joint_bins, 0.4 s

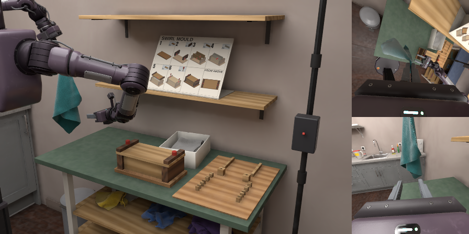R joints 67 56 -111 98 10 36 -122, 465 -45 1109, 13 97 -19, 99 -13 1, 43. L joints 147 51 -123 108 -64 41 -11, 485 165 1394, 16 -39 -91, 22 -88 42, 3. Torso joints 940. Base. Camera -702 -1145 1588, 84 46 -30, 48 -88 0

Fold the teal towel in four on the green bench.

127 134 128 137 130 123 127 100 125 109 131 121 113 125 82 0 128 128 128 128
